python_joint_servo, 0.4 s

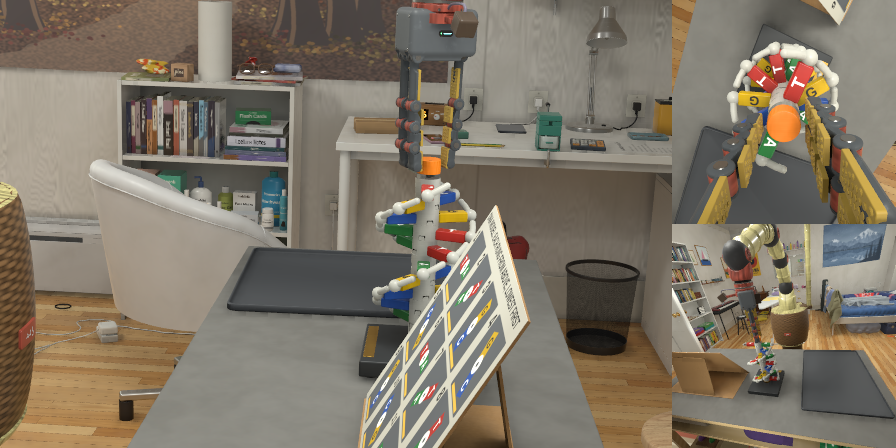R joints 2 28 24 61 0 67 -117, 739 -26 283, 0 -1 -100, -91 -42 1, 38. Torso joints 289. Camera 696 -1428 527, -5 97 -24, 100 6 3
arm.servo_j([0.036, 0.486, 0.410, 1.070, -0.005, 1.174, -2.041])
arm.gripper.move(0.038)
torso.move(0.289)

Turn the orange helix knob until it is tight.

arm.servo_j([0.036, 0.487, 0.410, 1.070, -0.006, 1.174, -2.066])
arm.gripper.move(0.001)
